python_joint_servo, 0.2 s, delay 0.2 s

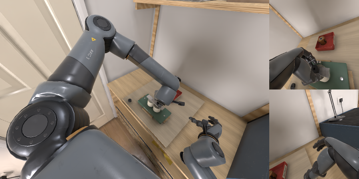R joints -3 40 -46 132 -34 -77 139, 492 -145 169, 70 40 -58, 50 -87 0, 85, tips 17 -4 124, 28 97 125, 6 97 124, -13 40 67. L joints 103 51 -110 112 -119 69 -64, 499 93 131, -1 0 -100, -92 -39 1, 34, tips 17 -22 123, 26 -71 124, 6 -72 125, -13 -40 63. Torso joints 674. Base. Camera 117 43 638, 57 37 -73, 55 -84 0
right.servo_j([-0.046, 0.701, -0.797, 2.310, -0.586, -1.343, 2.432])
right.gripper.move(0.085)
right.move_thumb(0.017, -0.004, 0.124)
right.move_index(0.028, 0.097, 0.125)
right.move_middle(0.006, 0.097, 0.124)
right.move_ring(-0.013, 0.040, 0.067)
left.servo_j([1.802, 0.883, -1.924, 1.961, -2.074, 1.196, -1.124])
left.gripper.move(0.034)
left.move_thumb(0.017, -0.022, 0.123)
left.move_index(0.026, -0.071, 0.124)
left.move_middle(0.006, -0.072, 0.125)
left.move_ring(-0.013, -0.040, 0.063)
torso.move(0.674)
base.move(0.000, 0.000, 0.000)

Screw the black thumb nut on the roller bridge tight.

right.servo_j([-0.046, 0.702, -0.796, 2.311, -0.585, -1.342, 2.431])
right.move_thumb(0.017, -0.004, 0.123)
left.servo_j([1.681, 0.641, -1.808, 1.563, -1.690, 1.654, -0.541])
left.move_thumb(0.017, -0.021, 0.123)
left.move_index(0.025, -0.071, 0.124)
left.move_ring(-0.013, -0.040, 0.066)
base.move(0.000, 0.000, 0.001)
